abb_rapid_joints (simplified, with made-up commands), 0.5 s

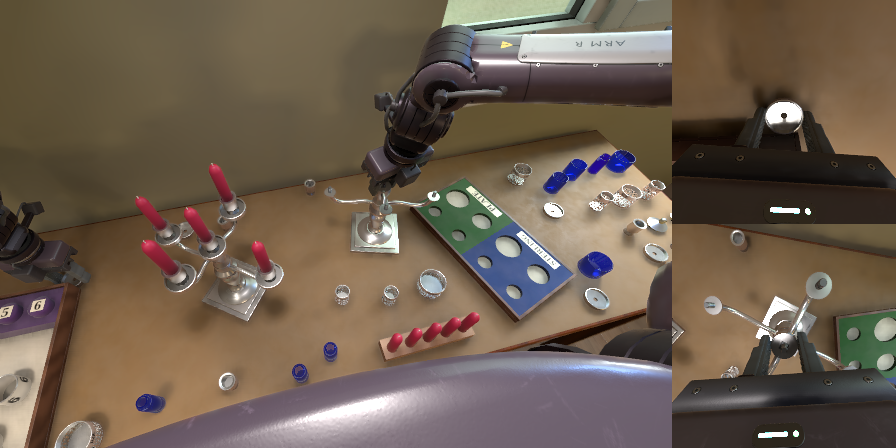R joints 109 51 -116 111 -65 -3 -46, 506 -205 959, 25 7 -97, 26 -97 0, 32. L joints 85 48 -123 52 -57 19 -88, 541 485 794, 0 0 -100, -15 -99 0, 46. Torso joints 741. Base. Camera 125 -16 1440, 54 -13 -83, -23 -97 0
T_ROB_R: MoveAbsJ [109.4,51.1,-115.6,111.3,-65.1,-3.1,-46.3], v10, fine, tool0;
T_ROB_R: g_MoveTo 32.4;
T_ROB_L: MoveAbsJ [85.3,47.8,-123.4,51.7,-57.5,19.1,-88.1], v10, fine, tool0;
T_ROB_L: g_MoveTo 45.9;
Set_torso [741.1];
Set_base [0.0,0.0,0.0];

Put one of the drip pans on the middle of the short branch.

T_ROB_R: MoveAbsJ [109.2,51.0,-115.7,111.3,-65.0,-3.2,-46.3], v10, fine, tool0;
T_ROB_R: g_MoveTo 45.4;
T_ROB_L: MoveAbsJ [85.4,47.8,-123.4,51.7,-57.6,19.2,-88.2], v10, fine, tool0;
T_ROB_L: g_MoveTo 37.7;
Set_base [0.1,-0.2,0.0];
